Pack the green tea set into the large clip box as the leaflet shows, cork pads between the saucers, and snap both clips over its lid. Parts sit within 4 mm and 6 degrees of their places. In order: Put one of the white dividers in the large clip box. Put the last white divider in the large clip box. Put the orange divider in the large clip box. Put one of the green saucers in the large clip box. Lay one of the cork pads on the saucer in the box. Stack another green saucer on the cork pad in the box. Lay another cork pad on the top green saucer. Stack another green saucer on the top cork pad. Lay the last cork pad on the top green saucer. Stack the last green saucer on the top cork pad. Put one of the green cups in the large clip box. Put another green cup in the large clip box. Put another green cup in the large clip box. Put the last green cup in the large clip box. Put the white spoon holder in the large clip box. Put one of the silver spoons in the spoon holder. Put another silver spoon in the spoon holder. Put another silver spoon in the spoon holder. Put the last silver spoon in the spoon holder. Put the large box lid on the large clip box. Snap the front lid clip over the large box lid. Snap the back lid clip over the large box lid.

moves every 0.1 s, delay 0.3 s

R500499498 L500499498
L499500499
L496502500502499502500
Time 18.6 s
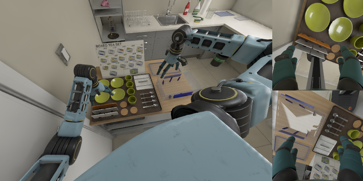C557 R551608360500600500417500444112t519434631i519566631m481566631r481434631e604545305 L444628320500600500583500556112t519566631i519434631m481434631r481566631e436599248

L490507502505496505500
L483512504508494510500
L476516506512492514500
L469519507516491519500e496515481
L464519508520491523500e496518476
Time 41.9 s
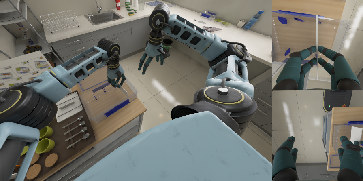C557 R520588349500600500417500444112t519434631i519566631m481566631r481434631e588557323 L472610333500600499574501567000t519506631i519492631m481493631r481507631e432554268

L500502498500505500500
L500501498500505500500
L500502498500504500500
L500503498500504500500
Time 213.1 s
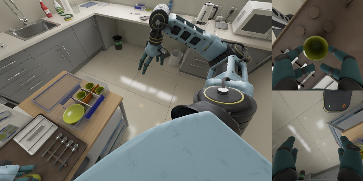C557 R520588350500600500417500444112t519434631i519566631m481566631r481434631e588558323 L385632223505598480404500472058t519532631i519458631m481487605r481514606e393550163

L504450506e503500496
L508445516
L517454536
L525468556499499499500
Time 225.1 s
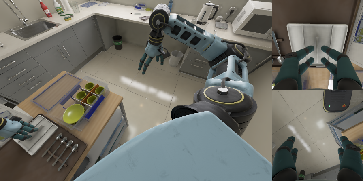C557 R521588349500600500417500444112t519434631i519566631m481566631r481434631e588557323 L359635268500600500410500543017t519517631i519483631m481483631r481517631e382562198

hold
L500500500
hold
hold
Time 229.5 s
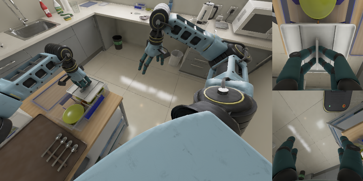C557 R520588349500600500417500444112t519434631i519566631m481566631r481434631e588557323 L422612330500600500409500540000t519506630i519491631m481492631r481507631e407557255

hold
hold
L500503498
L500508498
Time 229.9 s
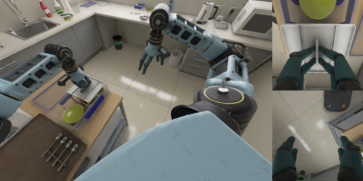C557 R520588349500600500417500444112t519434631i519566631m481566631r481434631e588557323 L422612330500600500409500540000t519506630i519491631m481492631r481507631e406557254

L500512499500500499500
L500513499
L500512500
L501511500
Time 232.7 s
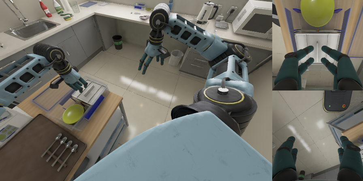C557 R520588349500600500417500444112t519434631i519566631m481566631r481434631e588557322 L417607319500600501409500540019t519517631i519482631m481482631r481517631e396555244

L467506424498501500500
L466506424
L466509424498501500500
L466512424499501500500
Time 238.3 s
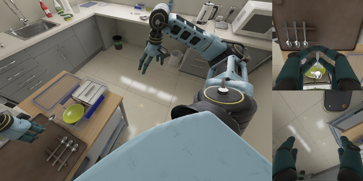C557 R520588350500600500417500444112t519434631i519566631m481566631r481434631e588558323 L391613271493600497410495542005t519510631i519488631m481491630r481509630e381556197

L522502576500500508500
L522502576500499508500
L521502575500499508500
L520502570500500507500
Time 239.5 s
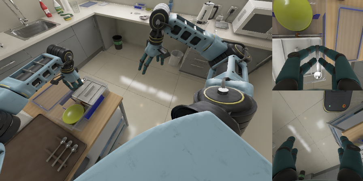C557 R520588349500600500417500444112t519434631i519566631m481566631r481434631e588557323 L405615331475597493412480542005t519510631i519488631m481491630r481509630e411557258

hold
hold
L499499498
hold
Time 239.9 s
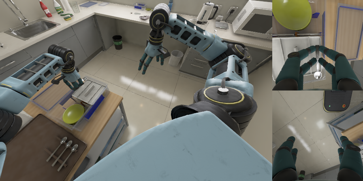C557 R520588349500600500417500444112t519434631i519566631m481566631r481434631e588557323 L406615331475597494412479542005t519510631i519488631m481491630r481509630e411557258

hold
L499500498
hold
hold
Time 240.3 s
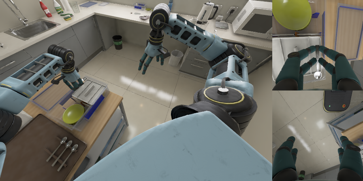C557 R520588349500600500417500444112t519434631i519566631m481566631r481434631e588557323 L405615331475597494412479542005t519510631i519488631m481491630r481509630e411557258

L500507498
L500515498
L500520498
L499520499
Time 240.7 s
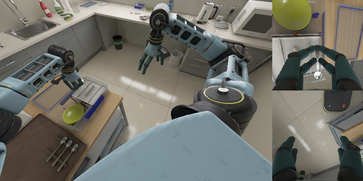C557 R520588349500600500417500444112t519434631i519566631m481566631r481434631e588557323 L405615331475597494412479542005t519510631i519488631m481491630r481509630e411557258

L500518499
L500514498
L500508498
hold
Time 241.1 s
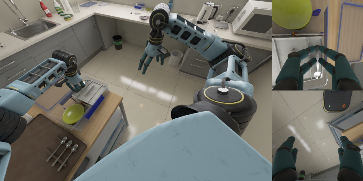C557 R520588349500600500417500444112t519434631i519566631m481566631r481434631e588557323 L405622331475597494412480542005t519510631i519488631m481491630r481509630e412560258

hold
hold
hold
Lt500496499i500507497m500506498r500495498
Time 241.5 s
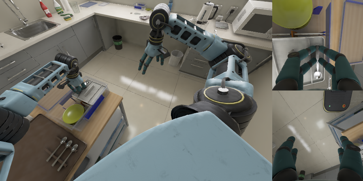C557 R520588349500600500417500444112t519434631i519566631m481566631r481434631e588557323 L405624331474596494412479543005t519510631i519488631m481491630r481509630e412561258

Lt500501500i500501500m500501500r500501500
Lt500502500i500498500m500498500r500502500
Lt500504500i500496500m500496500r500505500
hold
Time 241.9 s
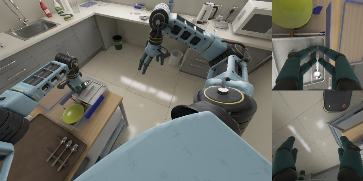C557 R520588349500600500417500444112t519434631i519566631m481566631r481434631e588557323 L405624331474596494412479543007t519511631i519488631m481489631r481509630e412561258

Lm500497500
Lr500506501
Lm500497500r500506502
L499496499t500501500m500496500r500507502
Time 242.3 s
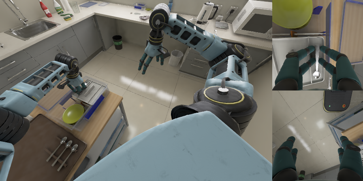C557 R520588349500600500417500444112t519434631i519566631m481566631r481434631e588557323 L405624331474596494412479543013t519514631i519484631m481488630r481510629e412561258

L499487499t500502500m500496501r500508503
L499474497m500496501r500508503
L499460495t500500499m500500501r500507502
L498456482500500499500t500500499r500502500
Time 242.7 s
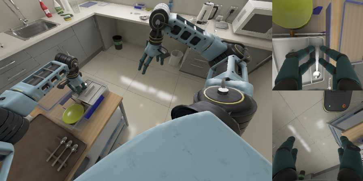C557 R520588349500600500417500444112t519434631i519566631m481566631r481434631e588557323 L405623331474596494412479543015t519515631i519484631m481485630r481512630e412561258

L495461463500500497500t500501500m500501500r500499499
L492475443501500495500t500501501m500499500
L489489429501500494500m500499500r500498500
L488499421500500493500r500499500
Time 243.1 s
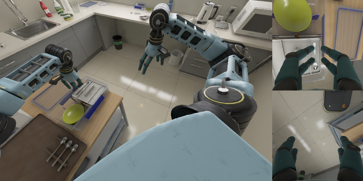C557 R520588349500600500417500444112t519434631i519566631m481566631r481434631e588557322 L405610326475597494412480542015t519515630i519484631m481485631r481517631e405555253

L488504419500500492500
L489505419500500492500
L489506418500500492500
L489508418500500492500
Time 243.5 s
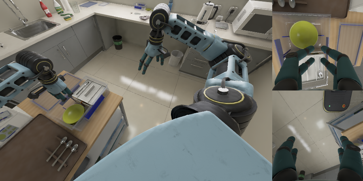C557 R521588349500600500417500444112t519434631i519566631m481566631r481434631e588557323 L402608302482598497411485542016t519516631i519484631m481484631r481516631e388556231

L489511419500500493500
L490517421500501493500
L490525424500501493500
L491533431499501493500
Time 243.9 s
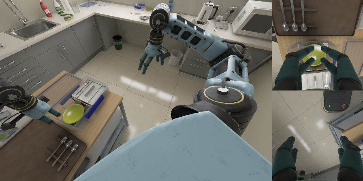C557 R521588349500600500417500444112t519434631i519566631m481566631r481434631e588557323 L398611275490599499410491542016t519516631i519484631m481484631r481516631e381557203

L492538440499500494500
L494536453500500496500
L496530466500500497500
L498520478
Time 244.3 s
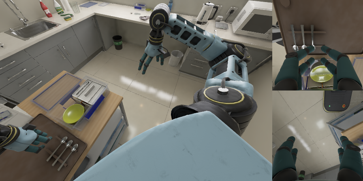C556 R520588350500600500417500444112t519434631i519566631m481566631r481434631e588558323 L395621252497600500410497543016t519516631i519484631m481484631r481516631e386555177

L500511488
hold
hold
hold
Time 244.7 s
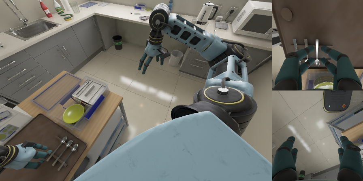C557 R520588350500600500417500444112t519434631i519566631m481566631r481434631e588558323 L394629243500600500410500543016t519516631i519484631m481484631r481516631e389554170

hold
hold
hold
L501499500
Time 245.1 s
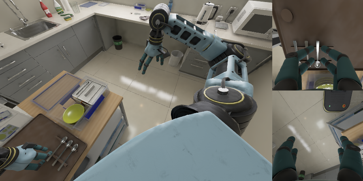C557 R520588350500600500417500444112t519434631i519566631m481566631r481434631e588558323 L394629243500600500410500543016t519516631i519484631m481484631r481516631e389554169

hold
hold
hold
L500507500m500499500r500501500
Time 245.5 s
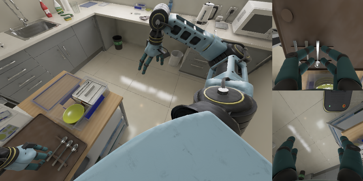C557 R520588350500600500417500444112t519434631i519566631m481566631r481434631e588558323 L395629243500600500410500543016t519516631i519484631m481484631r481516631e389554169

L500515500
L500523499
L500527499
L501526499
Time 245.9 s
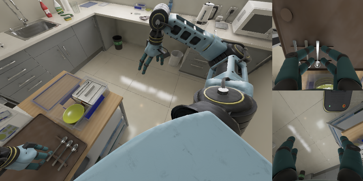C557 R520588350500600500417500444112t519434631i519566631m481566631r481434631e588558323 L394631243500600500410500543016t519516631i519484631m481483631r481517631e389554170

L501521499
L501512499
hold
hold
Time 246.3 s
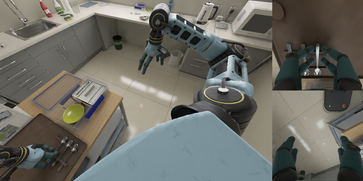C557 R520588350500600500417500444112t519434631i519566631m481566631r481434631e588558323 L395640243500600500410500543016t519516631i519484631m481483631r481517631e388557172

Lt500501500i500499500
hold
hold
L500502499t500495500i500504500m500504500r500496500
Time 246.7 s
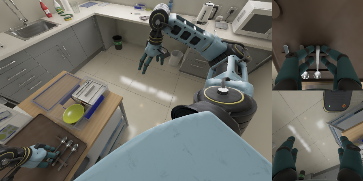C557 R520588350500600500417500444112t519434631i519566631m481566631r481434631e588558323 L394641243500600500410500543016t519516631i519484631m481483631r481517631e388557173

hold
Lt500495500i500504500m500504500r500496500
Lt500495500i500504500m500504500r500496500
Lt500495500i500504500m500504500r500496500
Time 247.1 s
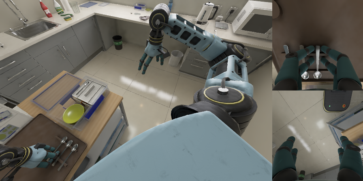C557 R520588350500600500417500444112t519434631i519566631m481566631r481434631e588558323 L394641243500600500410500543011t519513631i519486631m481485631r481514631e387557173

L500503499t500501500i500499500m500504500r500496500
Lt500501500m500505500r500496500
L500502499t500497499i500504499m500503499r500498499
L500498499t500493498i500509497m500506497r500493497
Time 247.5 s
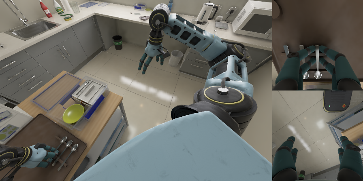C557 R520588350500600500417500444112t519434631i519566631m481566631r481434631e588558323 L394641243500600500410500543008t519511631i519487631m481489631r481511631e387557173

L500492499t500490496i500514494m500511494r500488494
L500480499i500514494m500512494r500488494
L501467499t500491496
L501454500m500511495r500489495
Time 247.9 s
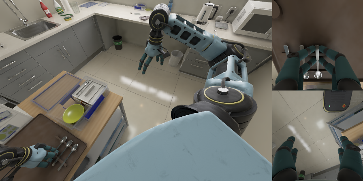C557 R520588350500600500417500444112t519434631i519566631m481566631r481434631e588558323 L394641243500600500410500543006t519510631i519488631m481490631r481510631e388557172

L501447500
L504444507500500501500
L508447517500500502500
L516462536499500504500e482506540
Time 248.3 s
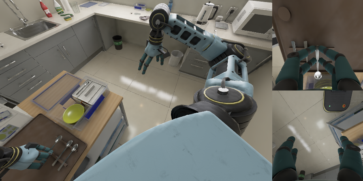C557 R520588350500600500417500444112t519434631i519566631m481566631r481434631e588558323 L394627243500600500410499543005t519509631i519488631m481490630r481509630e389553169

L523479554499500506500e477512568
L528492567499500507500e478513585
L530498571499500508500
L532501572500499509500
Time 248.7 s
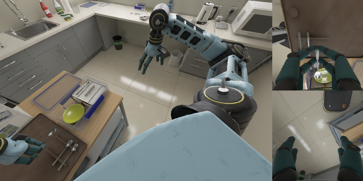C556 R520588350500600500417500444112t519434631i519566631m481566631r481434631e588558324 L398613254496600500410496543005t519509631i519488631m481490630r481509630e385555179

L532502571500499509500
L533502572501500509500
L532502572501500509500
L532502572501500509500
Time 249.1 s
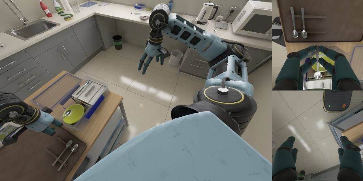C557 R520588349500600500417500444112t519434631i519566631m481566631r481434631e588557323 L408613278486599497410489542005t519509631i519488631m481490630r481509630e382559210

L531502571501500509500
L529501566501500508500
L526502558501500507500
L521501545501500506500
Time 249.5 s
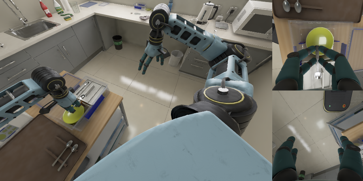C557 R520588349500600500417500444112t519434631i519566631m481566631r481434631e588557323 L417614302476597496412480542005t519509631i519488631m481490630r481509630e392560238

L515501532
L508500518
L502500508502501501500
hold
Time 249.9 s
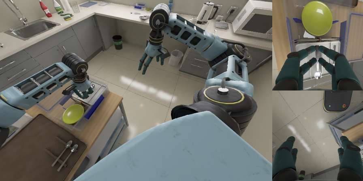C557 R520588349500600500417500444112t519434631i519566631m481566631r481434631e588557323 L425615320469595495413474542005t519509631i519488631m481490630r481509630e406559254

hold
hold
hold
L500508498
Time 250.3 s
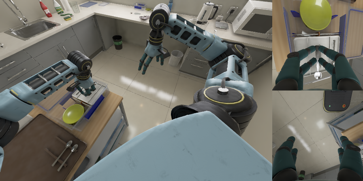C557 R520588349500600500417500444112t519434631i519566631m481566631r481434631e588557323 L425615322469595496414473542005t519509631i519488631m481490630r481509630e408559255

L500516498
L499520499
L499520499
L499517499
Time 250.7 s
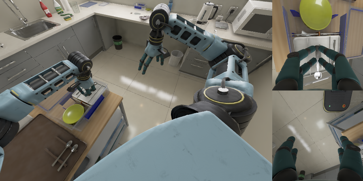C557 R520588349500600500417500444112t519434631i519566631m481566631r481434631e588557323 L425617322469595497414473543005t519509631i519488631m481490630r481509630e408560255

L499514498
hold
hold
L500501499
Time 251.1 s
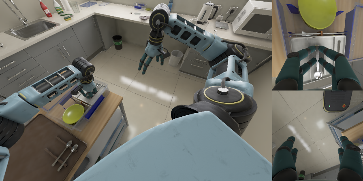C557 R520588349500600500417500444112t519434631i519566631m481566631r481434631e588557323 L425624322468595496414473543005t519509631i519488631m481490630r481509630e409563255

hold
hold
hold
hold
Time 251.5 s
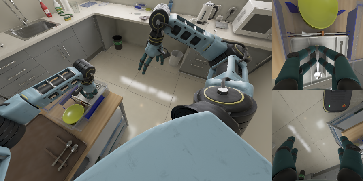C557 R520588349500600500417500444112t519434631i519566631m481566631r481434631e588557323 L425624322469595497414473543005t519509631i519488631m481490630r481509630e409564255

Lt500496499i500507498m500506498r500494498
Lt500499500i500499500m500499500r500499500
Lt500502500i500498500m500498500r500502500
Lt500504500i500496500m500495500r500504500
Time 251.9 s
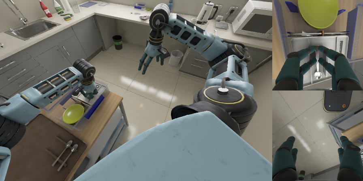C557 R520588349500600500417500444112t519434631i519566631m481566631r481434631e588557323 L425625322469595497414473543006t519509631i519488631m481490630r481509630e409564255

Lr500504500
Lr500504500
Lt500502500i500497500m500495501r500505501
Li500497500m500494502r500505501
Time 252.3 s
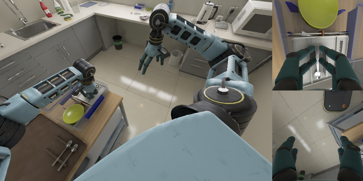C557 R520588349500600500417500444112t519434631i519566631m481566631r481434631e588557323 L425624322469595497414473543011t519513631i519485631m481490629r481511630e409564255

L499496498r500505501
L499488498t500502500i500496500m500493502r500506501
L499475497i500498500m500492502
L499461496i500502500m500496501r500505501
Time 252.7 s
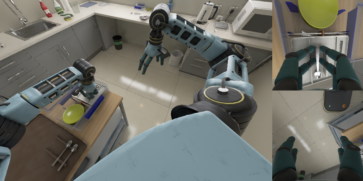C557 R520588349500600500417500444112t519434631i519566631m481566631r481434631e588557323 L425624322469595497414473543014t519514631i519484630m481489629r481512629e409563255

L496456484500500499500m500501500r500501501
L491461466500500497500t500501500m500502500e471483477
L485474447500500494500r500499500e458481461
L480488434500500492500r500499500e452487446
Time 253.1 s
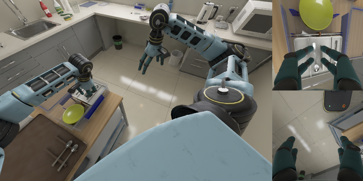C557 R520588349500600500417500444112t519434631i519566631m481566631r481434631e588557323 L425613321469595497414473542016t519515631i519483631m481483631r481517631e406559254

L478499426499500491500e454495437
L478505422499500491500
L479507422499500491500
L479507422499500491500
